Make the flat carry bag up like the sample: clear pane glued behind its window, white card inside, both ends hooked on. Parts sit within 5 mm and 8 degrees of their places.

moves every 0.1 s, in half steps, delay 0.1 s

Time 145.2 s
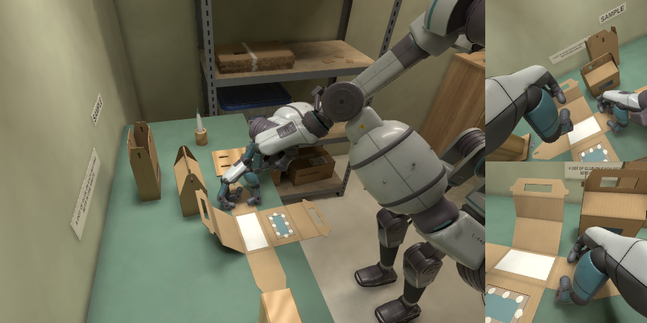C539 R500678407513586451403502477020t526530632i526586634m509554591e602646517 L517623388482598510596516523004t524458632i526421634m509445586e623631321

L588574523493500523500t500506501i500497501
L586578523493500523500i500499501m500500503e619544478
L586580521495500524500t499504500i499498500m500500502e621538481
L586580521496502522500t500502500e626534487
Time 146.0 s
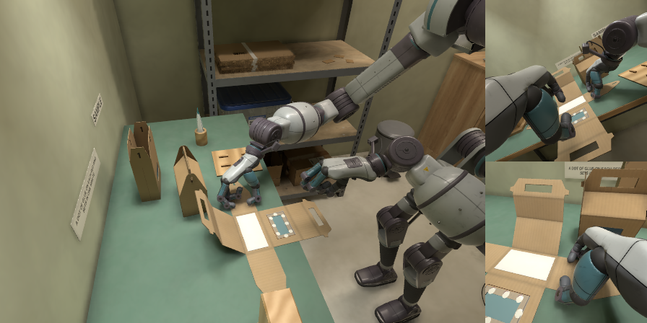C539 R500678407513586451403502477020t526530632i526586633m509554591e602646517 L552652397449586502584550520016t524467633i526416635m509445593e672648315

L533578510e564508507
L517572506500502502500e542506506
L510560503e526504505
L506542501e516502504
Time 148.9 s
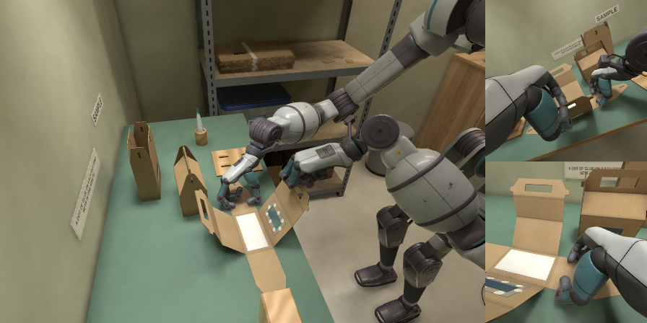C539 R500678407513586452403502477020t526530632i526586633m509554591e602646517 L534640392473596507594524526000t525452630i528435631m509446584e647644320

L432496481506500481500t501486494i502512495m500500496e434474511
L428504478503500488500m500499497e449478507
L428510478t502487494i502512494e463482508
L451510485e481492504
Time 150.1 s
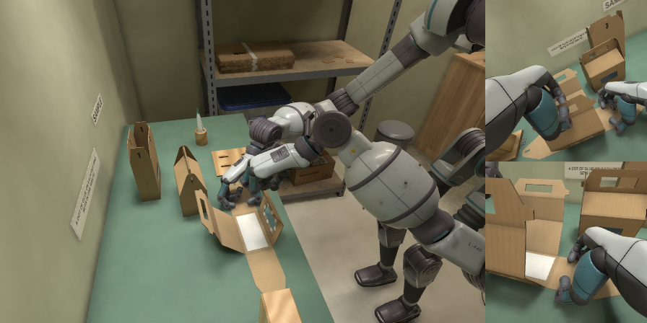C539 R500678407513586451403502477020t526530632i526586633m509554591e602646517 L509639385480598509595517526000t525452630i528435634m509444578e630638324

L456538483490500537500t501489496i503515490
L465536486490500535500e542524500
L473536489493500531500t500491499i503517488e540524502
L477534492493502527500t500491498i504517488
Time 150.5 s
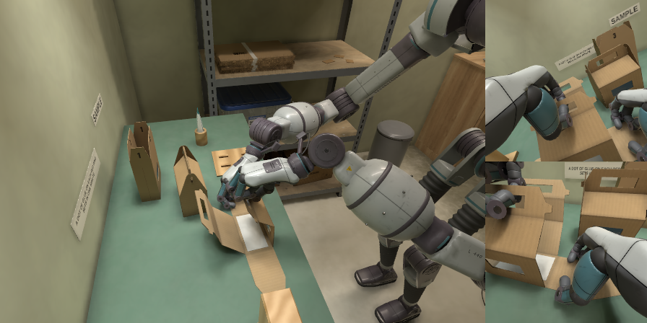C539 R500678407513586451403502477020t526530632i526586633m509554591e602646517 L498643382457590502588541525000t526449629i528434634m509444578e636642324

L483530492493502523500
L488520495496500520500
Li504517488
hold
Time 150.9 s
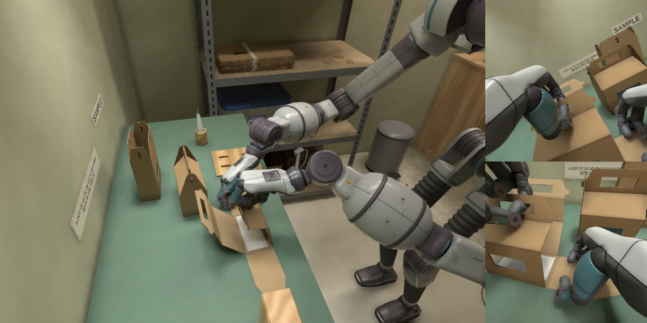C539 R500678407513586451403502477020t526530632i526586633m509554591e602646517 L494647381444583499580555523000t526449630i528435634m509444578e641646327

hold
hold
hold
L502516498497502508500
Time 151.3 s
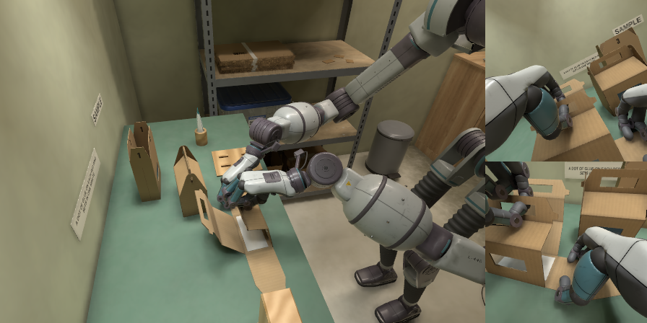C539 R500678407513586451403502477020t526530632i526586633m509554591e602646517 L494647381443582499579556523000t526449630i528435634m509444578e641646327

L504522500495504512500
L506524501495504514500
L504518498495502513500t500491497i504517487
L502520498497502510500
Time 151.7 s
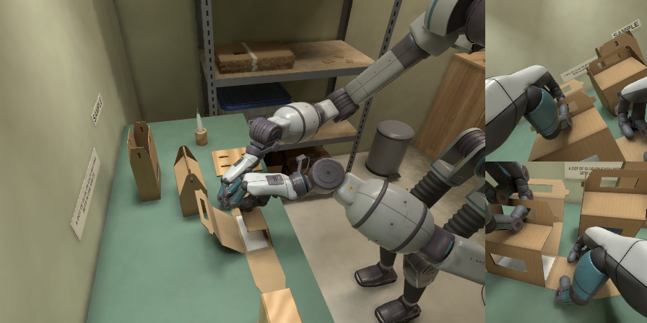C539 R500678407513586451403502477020t526530632i526586633m509554591e602646517 L494648381437578497576562520000t526449630i528435634m509444578e644648328

hold
L500520498
hold
Lt499493497
L500518500
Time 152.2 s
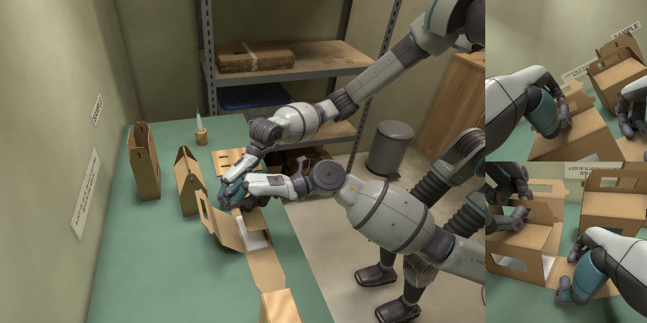C539 R500678407513586451403502477020t526530632i526586633m509554591e602646517 L494649381436577497575563520000t526448631i528435634m509444578e645649328

L504510500
L508500503498502504500t499495498i503514490
L515486506498500500500t500498499i501505497e507496489
L523474509500500498500t501500500i500499500e504492484
R502518500 L537468512503502492500t501500500
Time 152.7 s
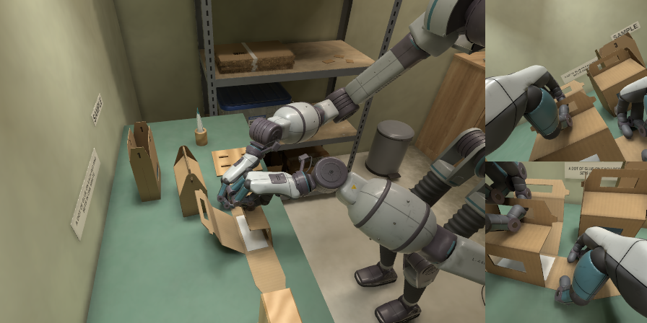C539 R500678407513586451403502477020t526530632i526586633m509554591e602646517 L496647382437578497576562520000t526449631i528435634m509444578e646648327

L552472518503502486500i500499500
L564476519504500484500t500501500
L572488520504500484500t500502500i500499499e522500486
L576500522501500488500t499507501i499494499m500500503e530504487
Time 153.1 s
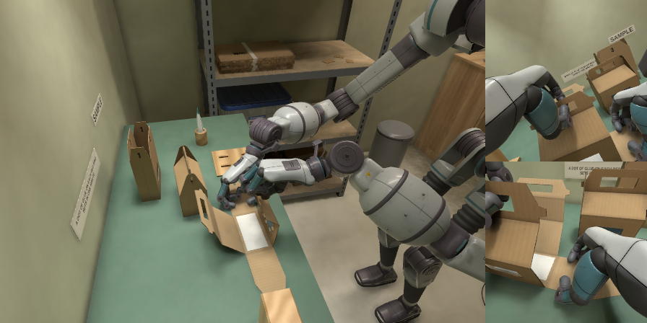C539 R500678407513586451403502477020t526529632i526585633m509554591e602646517 L507640385443582499580555522000t526450631i528432635m509444578e647647324

R502520500 L578508522501500490500t499505501i499496499m500501507e539510492
L574520522t499506501i499494500m500501508e547514497
L568528519501500494500t499503501i499498501m500501511
L564534519501500494500t499506501i499495500m500500511
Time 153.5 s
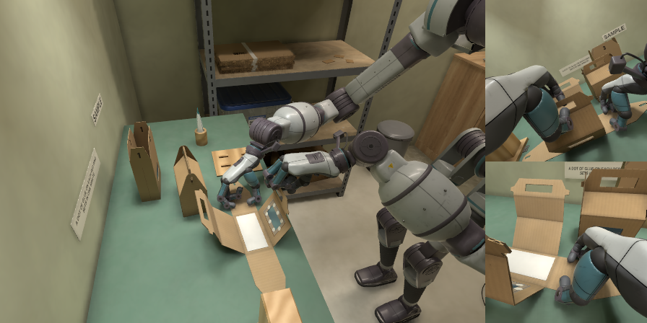C539 R500678407513586451403502477020t526530632i526586633m509554591e602646517 L524641389449586500584550522000t525456632i527427635m509445584e655649322

L560526518503500494500t499503501i499497500m499501510
L549496515503500494500t499506501i499494500m499499509e521502496
L533462508501500494500t500502501i500498500
L515438492499500494500t500505500i499496500m500499503
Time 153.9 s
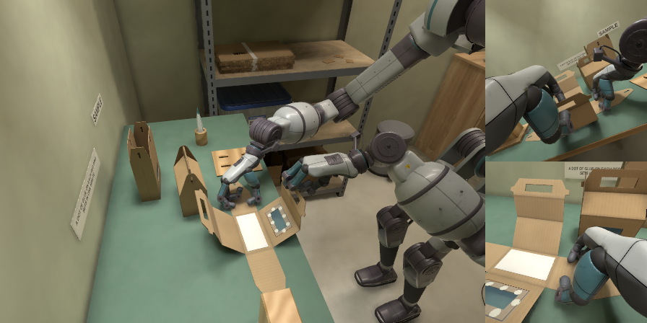C539 R500678407513586451403502477020t526530632i526586633m509554591e602646517 L537644393452588501585547523007t524461633i526421635m508446596e664651322

L501430472t500502500i500500499m500501499
L487432448498500496500t500505500i499497500m500501497
L479442431496498496500t500505500i499497500e469460452
L479454435496498496500m500501497
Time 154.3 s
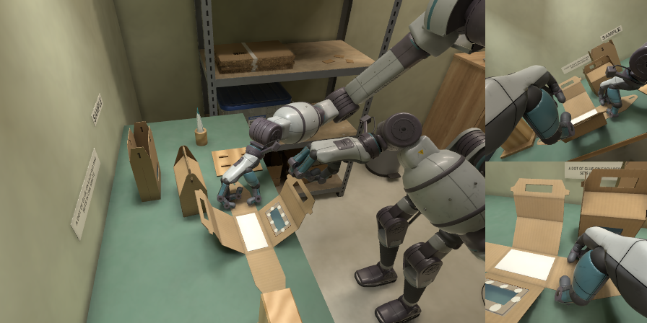C539 R500678407513586451403502477020t526530632i526586633m509554591e602646517 L539630388454589501587544523012t524465633i526418635m508446597e658647318

L485470452i500498500m500500498
L490486477m500500498
L495496491m500499498
hold
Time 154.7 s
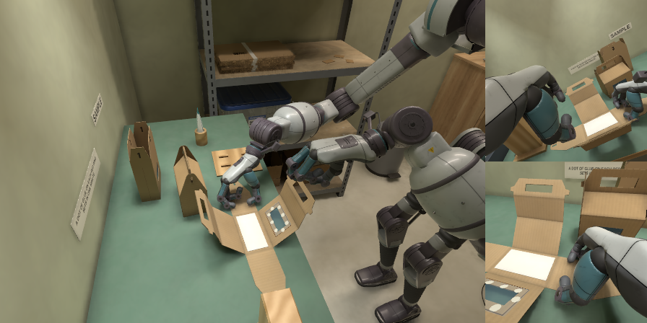C539 R500678407513586451403502477020t526529632i526585633m509554591e602646517 L536623377456590499587543523018t524469633i525415635m508446594e655641311

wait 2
Lt501503505i499495507m500500505
Lt500515516i499482517m499496525
Lt502531520i501466518m498470551
Lt499538514i503467511m498442554
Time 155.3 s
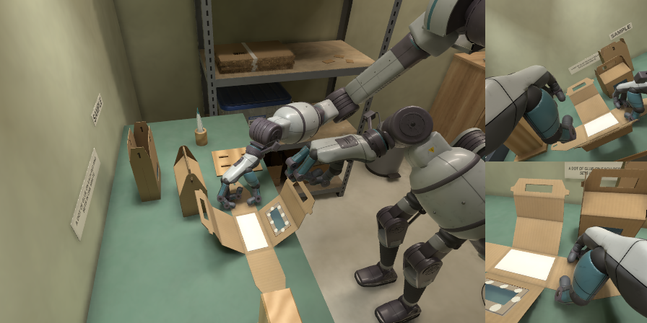C539 R500678407513586451403502477020t526529632i526585633m509554591e602646517 L536623377456590499587543523026t525473639i524408644m508446600e655641311

Lt499530504i506475501m499431535
Lt496516498
Lm500475501
hold
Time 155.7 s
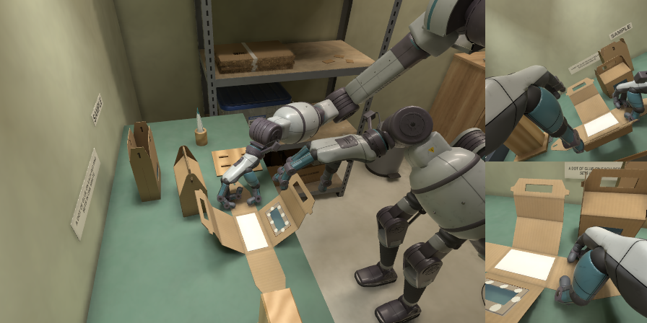C539 R500678407513586451403502477020t526529632i526585633m509554591e602646517 L536623377456590499587543523116t523512653i529372654m506378655e655641311

hold
hold
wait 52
L500522502500500496500
L500546502503500494500
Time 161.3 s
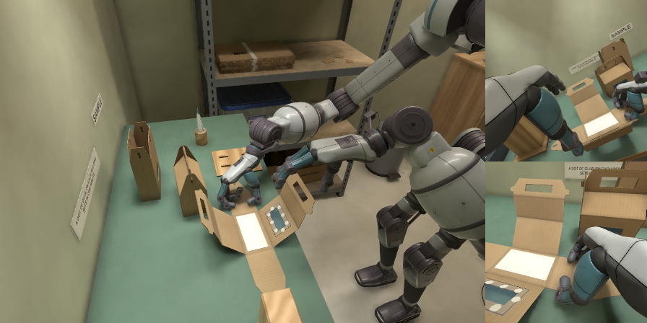C539 R500678407513586451403502477020t526529632i526585633m509554591e602646517 L536623377456590499587543523119t521514652i530370653m506370655e655641311

L496566500
L486570497e530510503
L467558490e508504503
L447534486e483498504
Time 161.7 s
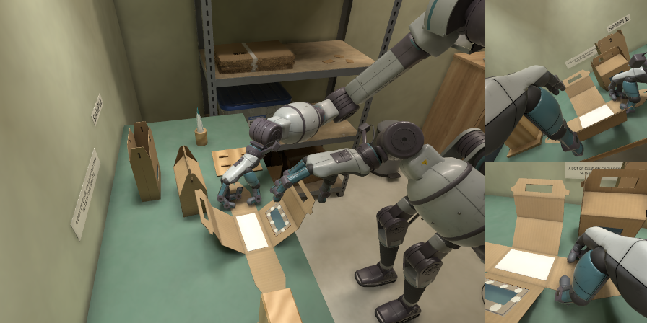C539 R500678407513586451403502477020t526530632i526586633m509554591e602646517 L536635377458591500588541523119t521514652i530370653m506370655e660644312

L437508485e463494506
L435488483e453488505
L437476483e449484505
L437472483500498500500e449482505
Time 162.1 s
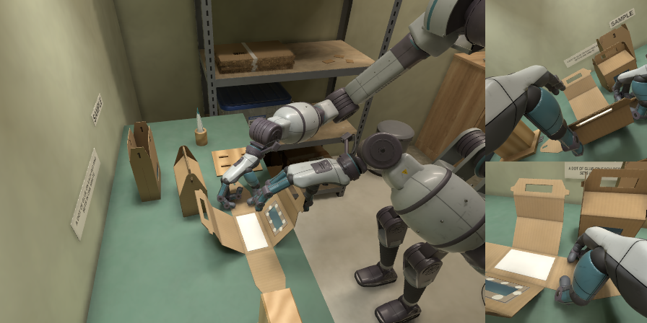C539 R500678407513586451403502477020t526530632i526586633m509554591e602646517 L524637374458591500588541523119t521514652i530370653m506370655e654643313

L435478483500498498500
L434486481500500498500
L434496481502500496500
L432502481503500494500
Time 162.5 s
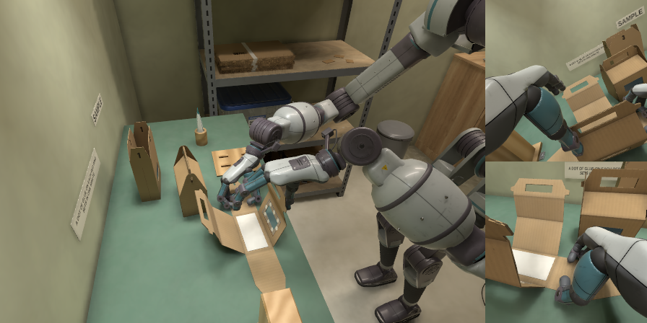C539 R500678407513586451403502477020t526529632i526585633m509554591e602646517 L510632371459591500589539524119t521514652i530370653m506370655e643639314

L431510483503500490500
L433518483503500488500e449478509
L439524484504500484500
L445528484504500482500
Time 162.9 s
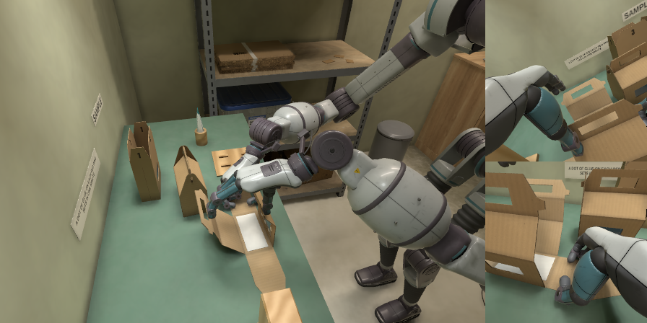C539 R500678407513586451403502477020t526530632i526586633m509554591e602646517 L497634367466594502591532524119t521514652i530370653m506370655e632635317

L455526487505500487500
L469520493503500490500t500497501i500502501m500503500
L488510497503500492500
L506504501t500494502i500505502m500501500
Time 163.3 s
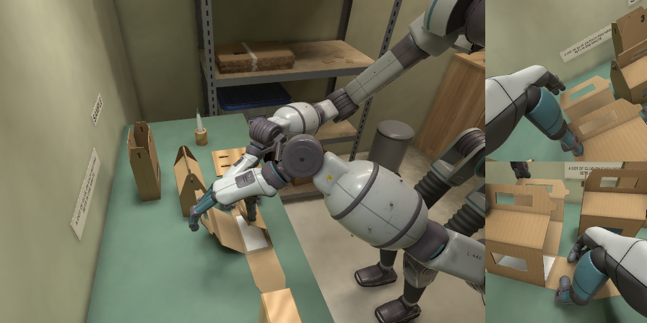C539 R500678407513586451403502477020t526529632i526585633m509554591e602646517 L488639365477597505594521525119t521514652i530371653m506370655e623631320

L514502503500500496500t500497501i500504501m500503500
L514502503500500496500t500496501i500506501m500501500
L514502503500500496500t500495501i500506501m500503500
L514504503500500496500t500494502i500505501m500503500
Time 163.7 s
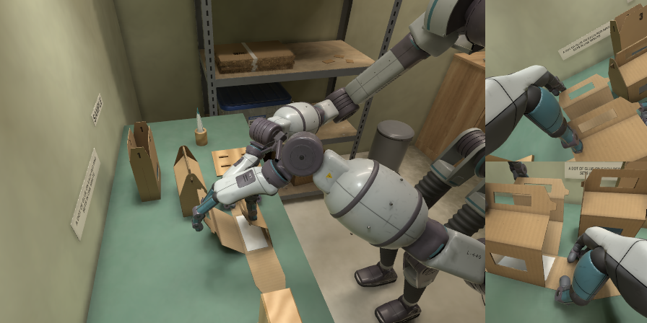C539 R500678407513586451403502477020t526530632i526586633m509554591e602646517 L490639365480598506595518525114t521509653i530376655m506373655e624631320

L512502503500500496500t500495501i500505500m500504500
L512502503501500494500t500495501i500505500
L514502503t500499500i500501500m500501500
L512500505502500496500t500499500i500501500m500501500
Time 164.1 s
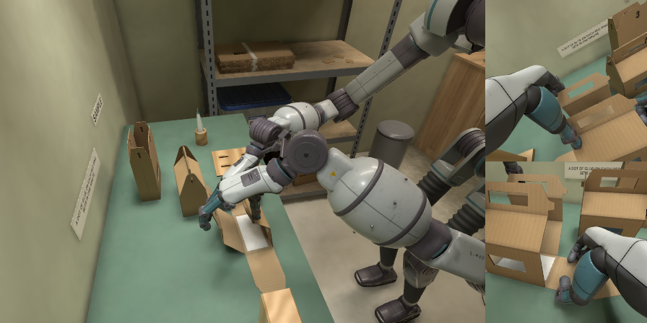C539 R500678407513586451403502477020t526530632i526586633m509554591e602646517 L494639366483598506596515525103t522503655i530383655m506377655e624631319

L508502503
Li500501500
Lt500499500m500501500
hold
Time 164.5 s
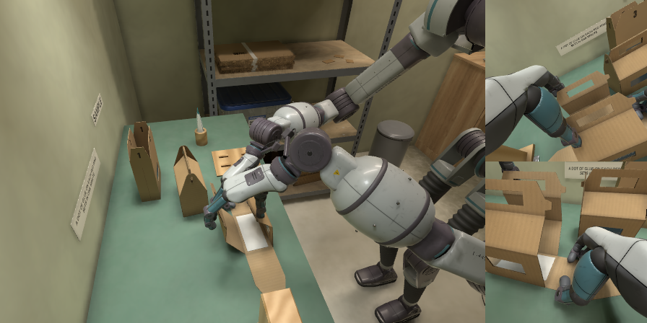C539 R500678407513586451403502477020t526530632i526586633m509554591e602646517 L496639367484599507596513525102t522502655i530383655m506378655e625632319

Li500501500
L502502502500500498500m500501500
L508502505500500496500t500499500
L512500505500500496500
L514500503501500494500t500499500i500501500m500501500
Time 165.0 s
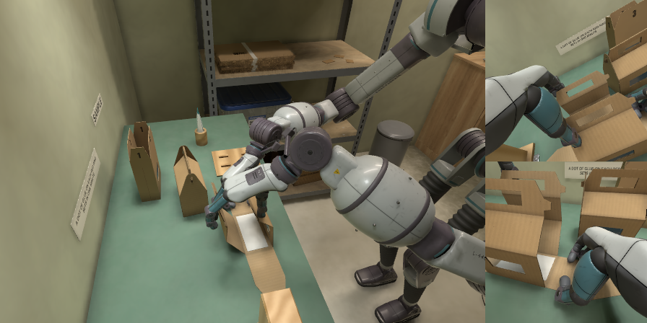C539 R500678407513586451403502477020t526530632i526586633m509554591e602646517 L497639367486599507596512525100t521502655i530384655m506379655e625632319

L514502503
L512502505500500496500t500499500
L513502505501500494500m500501500
L514500503
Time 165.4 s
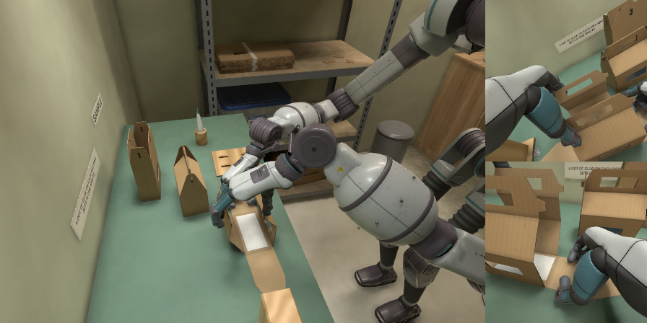C539 R500678407513586451403502477020t526530632i526586633m509554591e602646517 L501639368489599507596509525098t522501655i530385655m506379655e626632319

L514500503500500496500t500498500i500501500m500501500e503496492
L514502503503500494500t500497500i500502500m500501500
L510502503t500496500i500503500m500502500
L506504503500500496500t500496500i500503500m500503500
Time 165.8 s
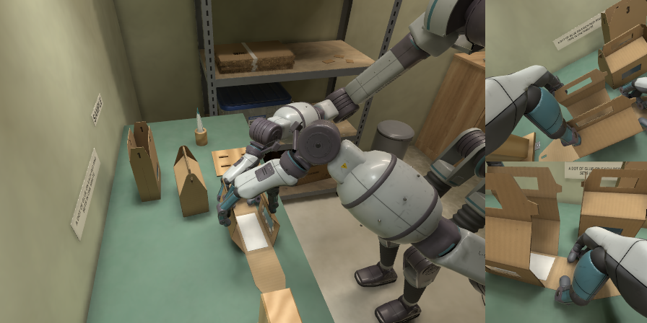C539 R500678407513586451403502477020t526530632i526586633m509554591e602646517 L505638369492599508597506525096t522499655i530386655m506380655e626632318

L504504502501500494500t500495500i500504500m500503500
L504504500t500494500i500505500m500504500
L504504500500500496500t500493500i500505500m500504500
L506504503500500496500t500493500i500506500m500505500
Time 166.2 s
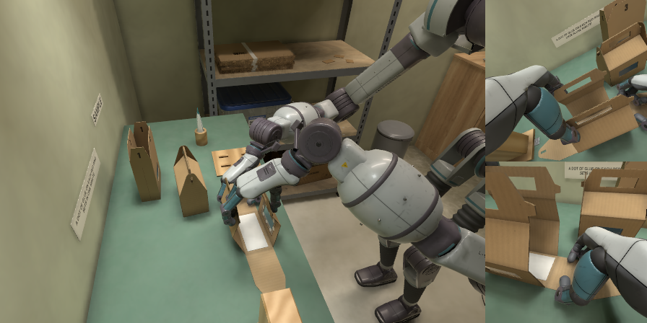C539 R500678407513586451403502477020t526529632i526585633m509554591e602646517 L506638370495599509597503525086t522494655i530390655m506384655e626632318

L506504503500500496500t500492500i500507500m500505500
L506504503500500496500t500491499i500507499m500506499
L506502503t500491499i500508499m500506499
L506502503t500489498i500509499m500508499
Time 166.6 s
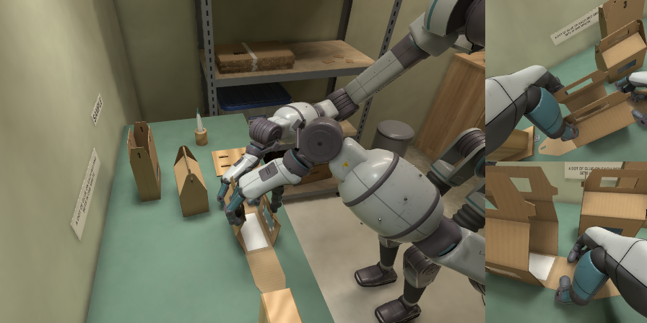C539 R500678407513586451403502477020t526530632i526586633m509554591e602646517 L508639370497600509597500526071t522485654i530398655m506390654e627632318

L504502500t501487498i500512499m500511500
L502502500t501486498i500513499m500512500
Lt501486497i500513498m500512499
Lt500487497i500512498m500511499
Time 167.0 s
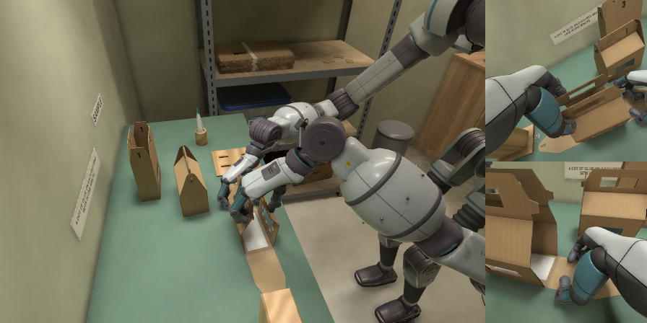C539 R500678407513586451403502477020t526530632i526586633m509554591e602646517 L510638370497600509597500525045t522471652i530410654m506402654e627632317

Lt500488497i500511498m500510499
Lt500489498i500509499m500508500
Lt501490498i500509498m500507499
Lt501490498i500509498m500507499
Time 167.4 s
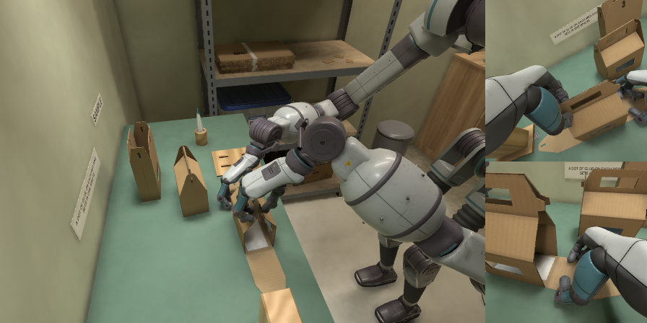C539 R500678407513586451403502477020t526530632i526586633m509554591e602646517 L510639370497600509597500525018t523457649i530423652m506415653e627632317

Lt501490498i500509498m500507499
Lt500491497i500509498m500506499
Lt500491497i500509498m500506499
hold
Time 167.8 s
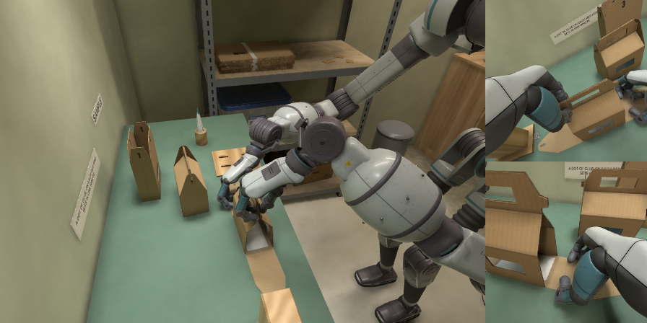C539 R500678407513586451403502477020t526530632i526586633m509554591e602646517 L510639370497600509597500525003t523450649i530430651m506423652e627632317

Lt500495499i499507499m500502501
Lt500499501i499504500
L498504500t499502502i500502500m500499502
Lt499502501
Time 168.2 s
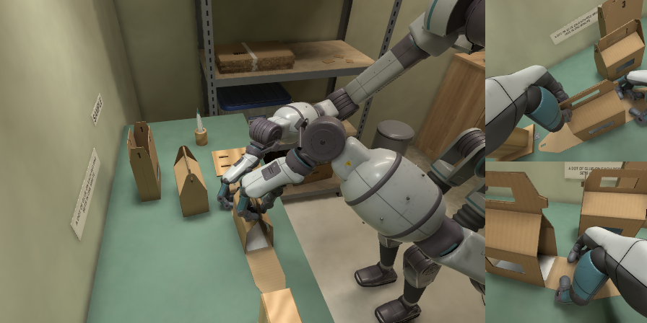C539 R500678407513586451403502477020t526530632i526586633m509554591e602646517 L510638370497600509597500526002t523451650i529431653m506426652e627632317

Lt499503501i500500501
L498504500t500503501i500499501m500500501
Lt500504502i500498501
L498504500
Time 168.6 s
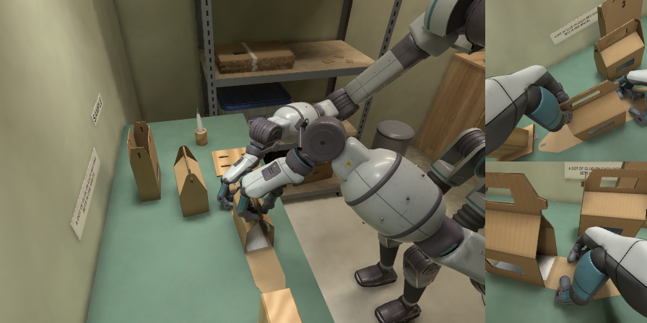C539 R500678407513586451403502477020t526530632i526586633m509554591e602646517 L510639370497600509597500526007t522454651i530430654m506425653e627632317

Lt500502501
Li500501500
hold
Li500501500
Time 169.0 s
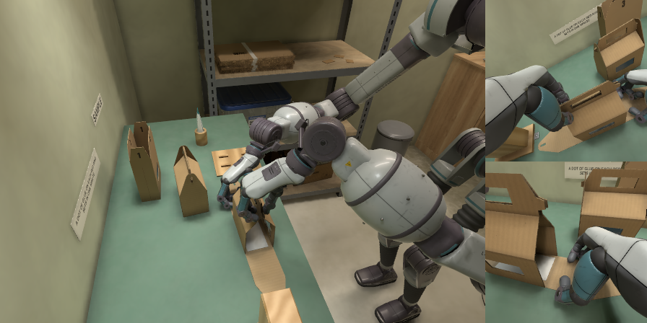C539 R500678407513586451403502477020t526530632i526586633m509554591e602646517 L510639370497600509597500525010t522458653i530429654m506426654e627632317

Lt500501500i500500501
L498500500502500498500i500498500m499499500
Li500499500m499502500
L498502500502500500500t500496499i500502499m500501500
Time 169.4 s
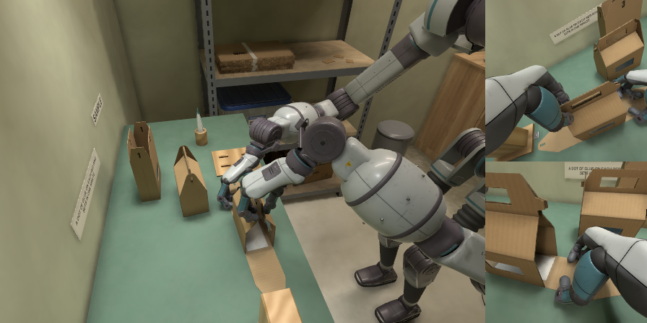C539 R500678407513586451403502477020t526530632i526586633m509554591e602646517 L510639370498599510597499525012t522459653i530428655m506425654e627632317

Lt501491498i500506498m500502499
Lt501488497i500509498m500502499
L496502498m500502499
L494502497
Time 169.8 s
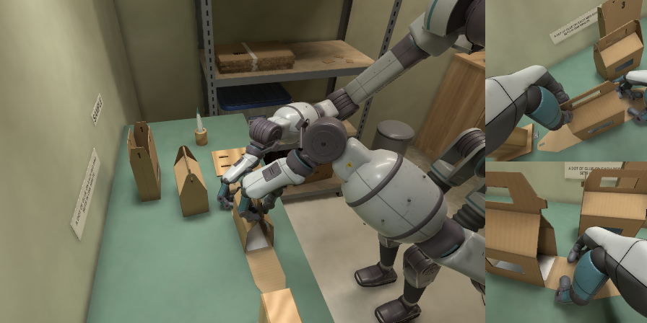C539 R500678407513586451403502477020t526530632i526586633m509554591e602646517 L510639370498599511597500525003t522453652i530432654m506428653e628632317

Li499506498m500501500
Lm500501500
L496502500t500493498
Li500506498m500501500
hold
Lm500501500
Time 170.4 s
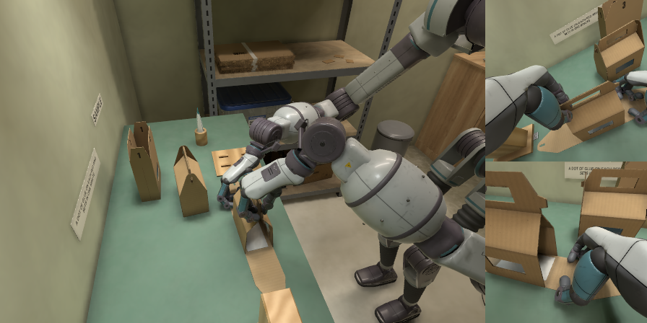C539 R500678407513586451403502477020t526530632i526586633m509554591e602646517 L510639370497599511597500526001t522452652i530432654m506430653e627632317

hold
hold
Li500507498
L496500500
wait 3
R499506506t498498501 Lt501486496i499510496m500503499
R499492514502500498500i499503502m500500501 Lt501484495i499512495
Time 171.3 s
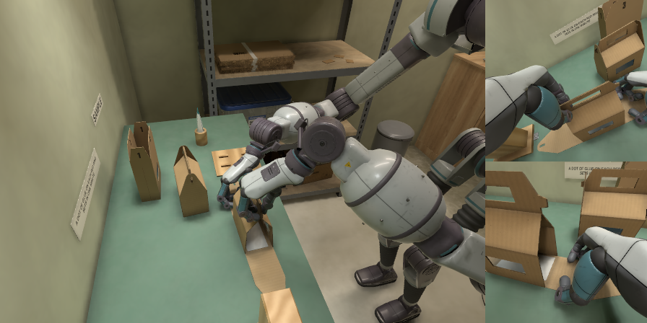C539 R500678407513586451403502477020t526530633i526586634m509554591e602646517 L509638370498599511597500526001t522453652i530433654m506430653e627632317

R493480527510500501500t499496500i499505501 L498504500m500503499
R490472539520500504500m500500501 L502504500t501484495i500513495m501504499
R489476545525498507500t500497500 L504506500
R491488545529498509500i500501500 L502508500
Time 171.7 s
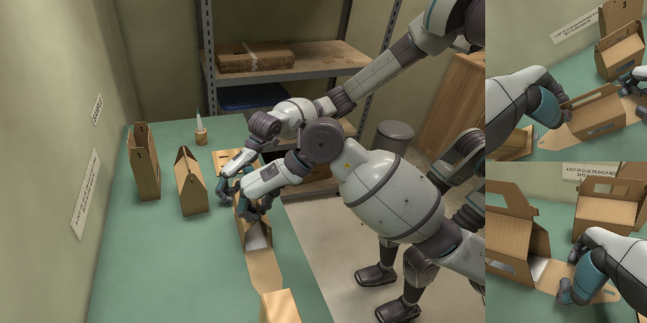C539 R499675412512590458403502477026t524526633i525590635m509554592e600644520 L509639370498599511597500526000t521451652i529433654m506431653e627632317

R491494545531498509500 L500510500
R489494545533498510500 L500510500
R489496545533498508500
R489496545531498507500
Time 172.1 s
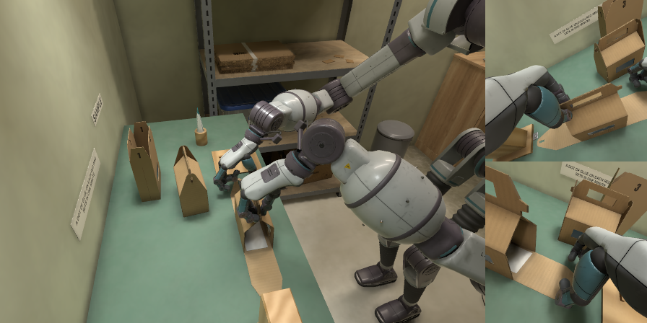C539 R496673423505598479403500476027t524525633i525591635m509554592e596639524 L509640370497599511597500525000t521452653i530433654m506431653e628632317

R492502541529498507500
R492508535525498507500
R496514522515498506500
R499520508
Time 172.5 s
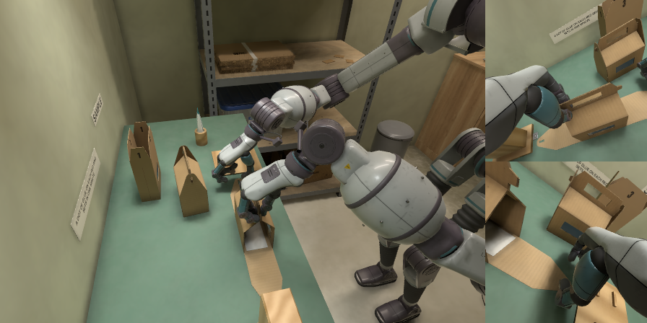C539 R494673433500600500403500475027t524525633i525591635m509554592e593635527 L510640370497599511597500525000t521452653i530433654m507431653e628632317

R500516500502500500500 Lt502484494m500505498
R500506498
hold
hold
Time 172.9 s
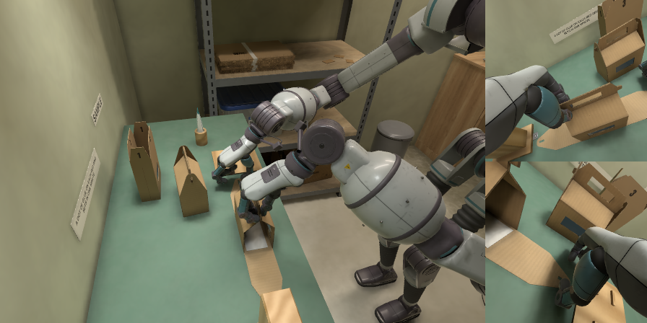C539 R494675434499600503403500475027t524525633i525591635m509554592e594636527 L510640370498599511597500525000t521452652i530433654m506431653e628633317

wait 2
R516502504500508500500e509502507
R530502505500514500500
R524500505500510502500
R510500501
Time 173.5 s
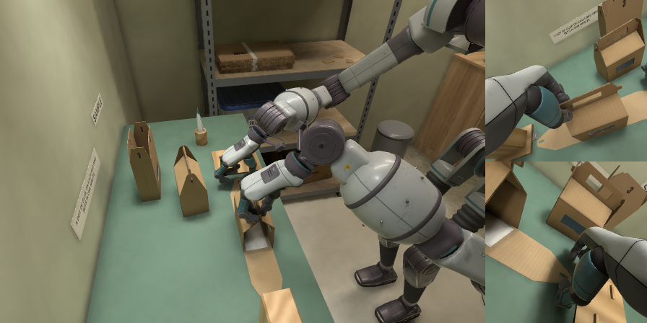C539 R497675435499600503402499480027t524525633i525591635m509554592e595636528 L509640370498599511597500525000t521452652i530433654m506431653e628632317

hold
hold
hold
hold
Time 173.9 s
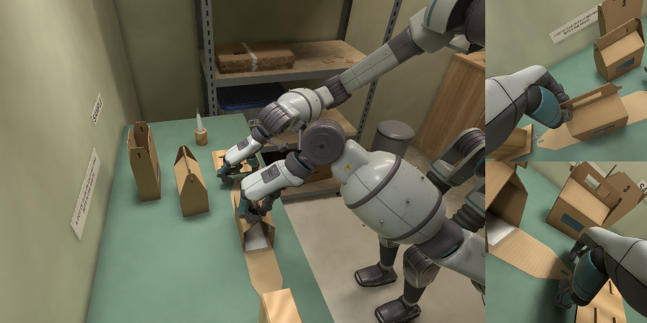C539 R498675435498600503402499481027t524525633i525591635m509554592e596637528 L510640370498599511597500525000t521452652i530433654m506431653e628632317

R500504500
R500508498 Lt503484494
R500512498
R500512498
R498512500
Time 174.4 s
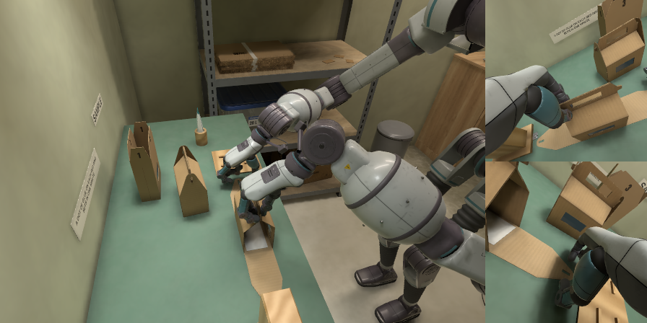C539 R498676435498600503402499481027t524525633i525591635m509554592e597637528 L510640370498599511597500525000t522452652i530433654m506431653e628632317

R498510500
R500510500
R500510500
R500500500 L500500500
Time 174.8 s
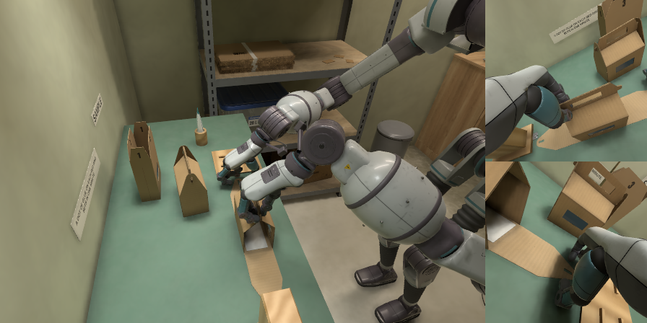C539 R498678435498600503402499481027t524525633i525591635m509554592e597638528 L510640370498599511597500525000t522452652i530433654m506431653e628632317

Ri500501501
hold
hold
hold
